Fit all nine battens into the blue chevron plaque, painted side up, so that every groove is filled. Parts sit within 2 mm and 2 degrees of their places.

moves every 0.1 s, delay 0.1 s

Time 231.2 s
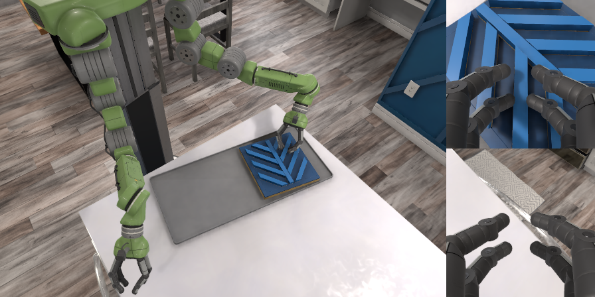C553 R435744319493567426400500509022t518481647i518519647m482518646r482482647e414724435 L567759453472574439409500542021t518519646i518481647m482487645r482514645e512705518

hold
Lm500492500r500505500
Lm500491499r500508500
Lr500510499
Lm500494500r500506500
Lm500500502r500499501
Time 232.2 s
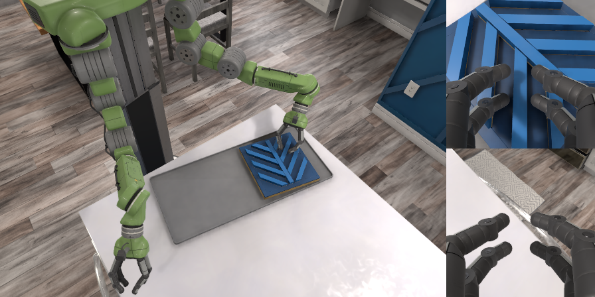C553 R435744319493567426400500509022t518481647i518519647m482518646r482482647e414724435 L567759453472574439409500542021t518519646i518481647m482480646r482520646e512705518

hold
hold
L499493501
L499484501
L496475503
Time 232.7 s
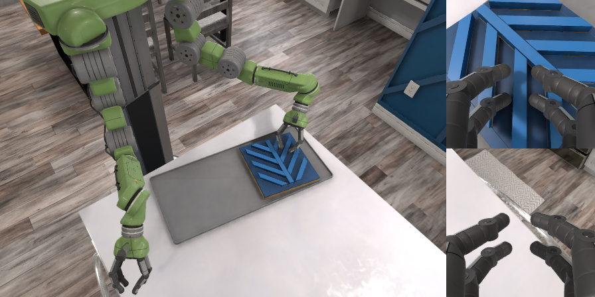C553 R435744319493567426400500509022t518481647i518519647m482518646r482482647e414724435 L567756453472574439409500542021t518519646i518481647m482482647r482518647e512704518

L491470507
L482468514
L473470520
L469475523
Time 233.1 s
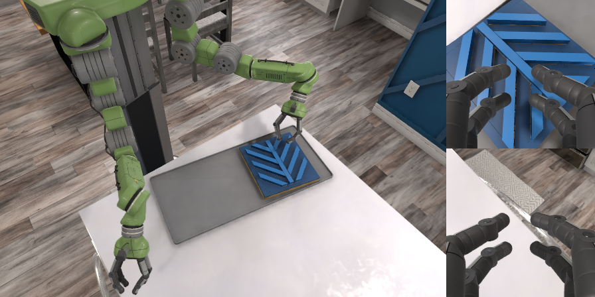C553 R435744319493567426400500509022t518481647i518519647m482518646r482482647e414724435 L562745456472574439409500541021t518519646i518481647m482482647r482518647e508701520

L470481523
L475487520
L479491516
L484493512
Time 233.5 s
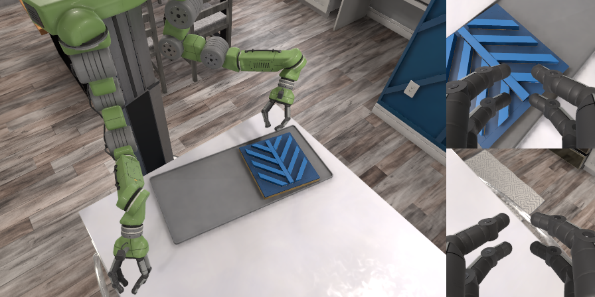C553 R435744319493567426400500509022t518481647i518519647m482518646r482482647e414724435 L550738466473574439409500541021t518519646i518481647m482482647r482518647e494699527

L488495509
hold
L497499503
hold
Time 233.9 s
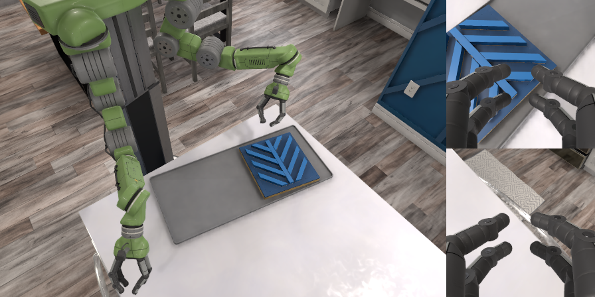C553 R435744319493567426400500509022t518481647i518519647m482518646r482482647e414724435 L547736468472574439409500541021t518519646i518481647m482482647r482518647e491700528

hold
hold
hold
hold
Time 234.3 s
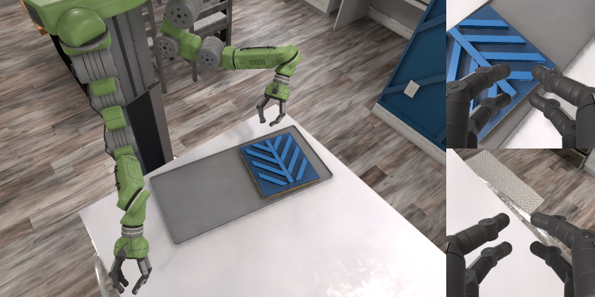C553 R435744319493567426400500509022t518481647i518519647m482518646r482482647e414724435 L547736468472574439409500542021t518519646i518481647m482482647r482518647e491700528

L499500501
hold
hold
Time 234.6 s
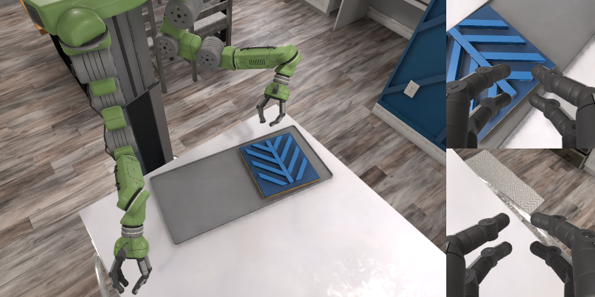C553 R435744319493567426400500509022t518481647i518519647m482518646r482482647e414724435 L547736468472574439409500542021t518519646i518481647m482482647r482518647e491701528

hold
hold
hold
hold
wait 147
done
